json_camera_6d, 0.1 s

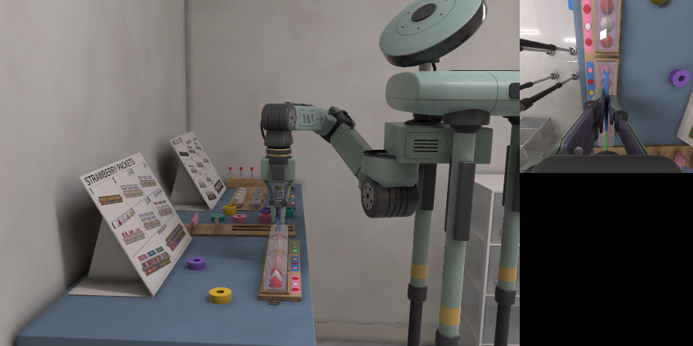R 46 107 1247, 0 99 16, -100 -1 6, 6. Base. Camera 447, 1 -99 -16
{"arm": {"position": [0.046, 0.107, 1.247], "rotation": [-0.063, 0.164, -0.984, -0.998, -0.014, 0.061], "gripper": 0.006}, "base": [0.000, 0.000, 0.000]}

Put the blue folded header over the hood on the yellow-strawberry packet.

{"arm": {"position": [0.046, 0.108, 1.247], "rotation": [-0.063, 0.164, -0.985, -0.998, -0.014, 0.061], "gripper": 0.000}, "base": [0.000, 0.000, 0.000]}
